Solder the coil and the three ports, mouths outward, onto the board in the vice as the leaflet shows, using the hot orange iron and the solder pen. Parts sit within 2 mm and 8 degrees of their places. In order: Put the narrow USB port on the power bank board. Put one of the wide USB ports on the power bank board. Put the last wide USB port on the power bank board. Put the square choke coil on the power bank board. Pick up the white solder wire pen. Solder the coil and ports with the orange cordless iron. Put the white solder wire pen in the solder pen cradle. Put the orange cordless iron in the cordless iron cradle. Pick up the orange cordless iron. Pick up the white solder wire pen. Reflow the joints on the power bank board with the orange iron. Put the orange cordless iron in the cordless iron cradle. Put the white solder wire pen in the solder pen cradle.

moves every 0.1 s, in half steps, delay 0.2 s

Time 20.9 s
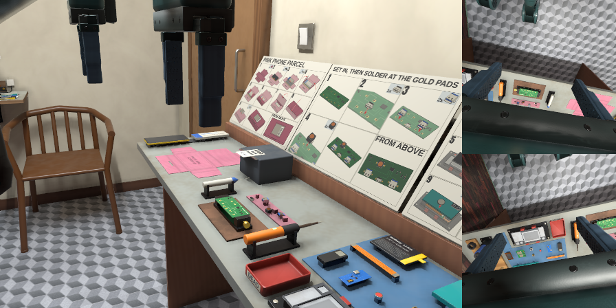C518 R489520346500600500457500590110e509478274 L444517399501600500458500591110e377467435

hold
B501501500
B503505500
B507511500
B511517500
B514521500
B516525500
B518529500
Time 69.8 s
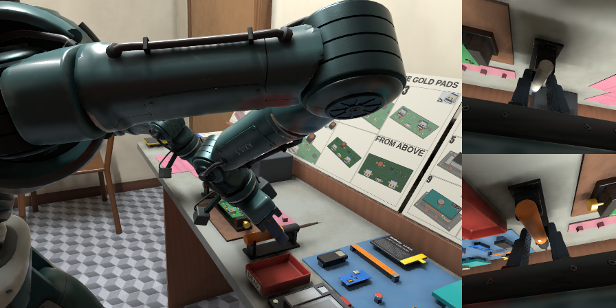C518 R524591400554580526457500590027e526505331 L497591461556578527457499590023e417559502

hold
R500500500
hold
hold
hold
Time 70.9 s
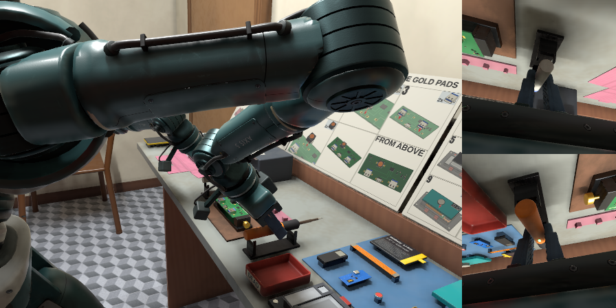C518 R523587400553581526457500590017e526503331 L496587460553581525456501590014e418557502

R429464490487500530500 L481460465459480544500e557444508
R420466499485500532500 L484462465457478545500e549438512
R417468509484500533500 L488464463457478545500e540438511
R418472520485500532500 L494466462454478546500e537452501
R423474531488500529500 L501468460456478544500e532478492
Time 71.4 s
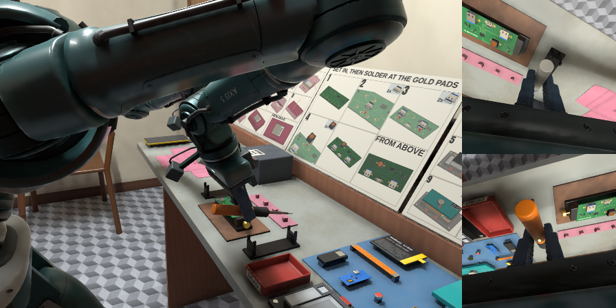C518 R506578398532593515457500590017e524493331 L492576451517598498437512577014e432547503

R427476539489500527500 L506470456456478544500e531484489
R429478546490500525500 L508472453456478544500e531494483
R432480549490500523500 L514476450457476543500
R435482551491500521500 L519482446457476543500
R443486547494500518500 L523486444458478541500
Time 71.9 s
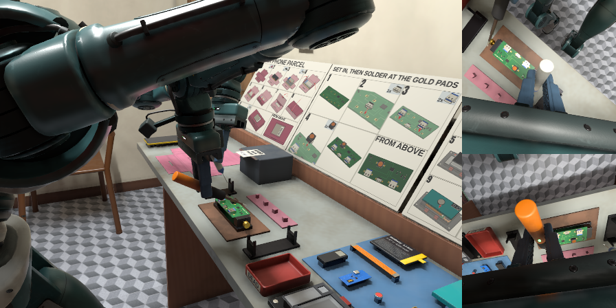C518 R486571407508600504457500590017e522490345 L493567440482589458418510556014e441539501

R455494538495500514500 L523490447463482537500
R472506524497500508500 L518502461474486528500
R489514511499500504500 L510514477483492515500
R498512503 L503512490
hold
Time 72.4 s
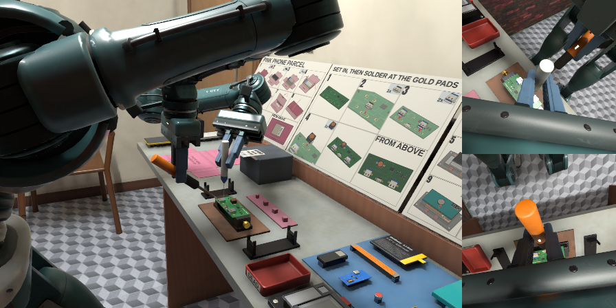C518 R474570416496600498457500590017e520493359 L498566427467562429408498540014e448547493

hold
hold
R509506502 L503502502
R516512502 L503502502
R516512502 L502502501
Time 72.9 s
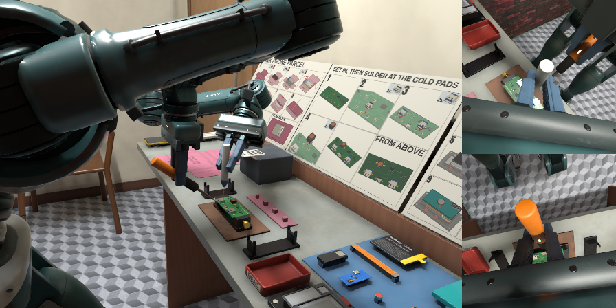C518 R474571417495600498457499590017e520494360 L498567426467560427408498540014e448548492

R510510503
R508506503
R505504504 L500502500
hold
R500500500
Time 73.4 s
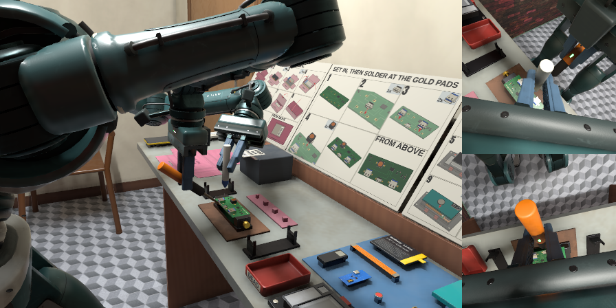C518 R477574418495600498457499590017e521496359 L499567427467560427408498540014e448548492

hold
hold
hold
R502500501
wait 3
R500502500
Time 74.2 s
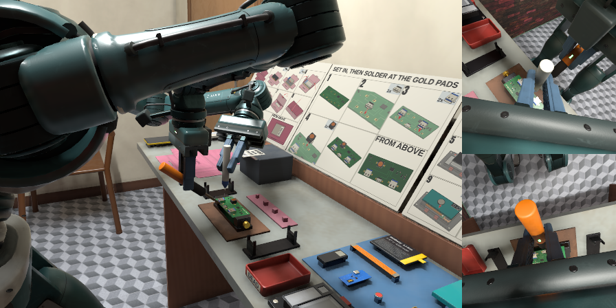C518 R477574418495600499457499590017e521496359 L499567426467560427408498540014e448548492

R502502501
hold
hold
hold
R498500499
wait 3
R496500499
hold
R497500498
hold
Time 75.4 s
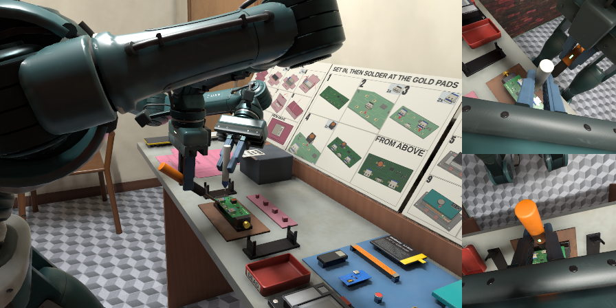C518 R477574418495600499457499590017e521496359 L499567426467560427408498540014e448548492

hold
hold
hold
R502500501
hold
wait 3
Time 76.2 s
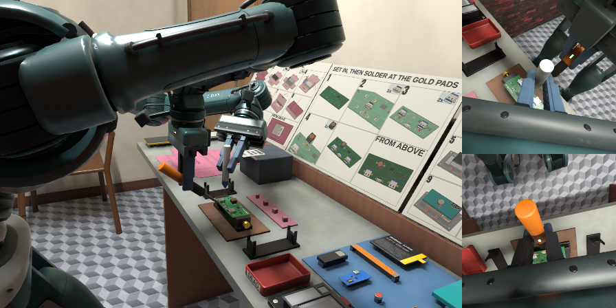C518 R477574418495600499457499590017e521496359 L499567426467560427408498540014e448548492

hold
hold
L500508500
L500514500
L500512500
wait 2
R500498500 L500498500
R495494496 L501492498
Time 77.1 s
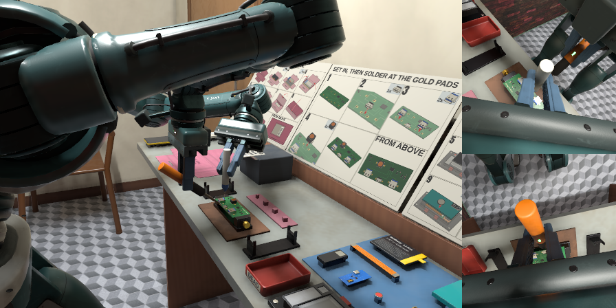C518 R477574418495600499457499590017e521496359 L499569427467560427408498540014e447549492

R491490493 L501486498
R493490487e496486495 L503488492
R498492486 L507492488
R505498486 L508498486
R511502489 L505504486
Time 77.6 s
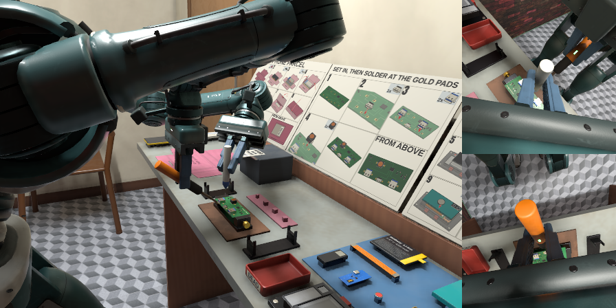C518 R476572416495600498457499590017e521495358 L499567425467560427408498540014e448548491

R512506494 L503502490
R510508500
R506506502 L502498501
R503504502
hold
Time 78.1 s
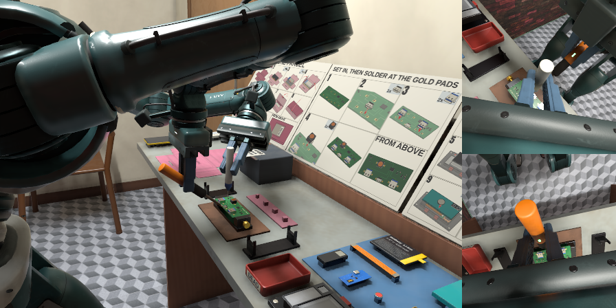C518 R478573414495600498457499590017e522495356 L501567423467560427408498540014e450548490

hold
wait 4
L498508499
L498516499
R502500501
L500504500
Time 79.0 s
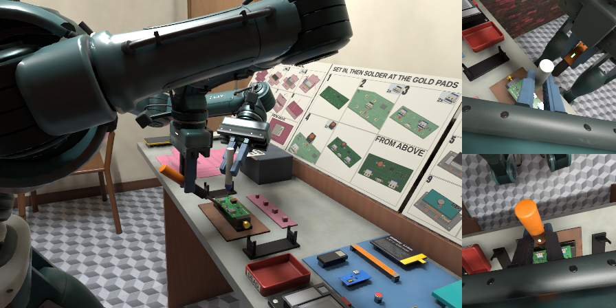C518 R478574414495600498457499590017e522495356 L500568423467560427408498540014e450549490

R500500500
hold
R495496496 L500494500
R493492492 L503488500
R501492488 L508488493
R509498485 L513496487
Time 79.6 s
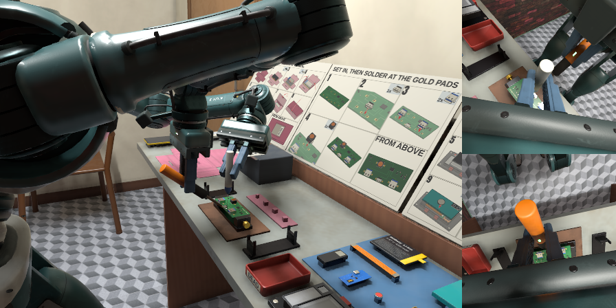C518 R478574414495600498457499590017e522495356 L500569423467560427408498540014e450549490

R513504490 L510498487
R511506499
R506504502 L500498500
R503502502
R502502501
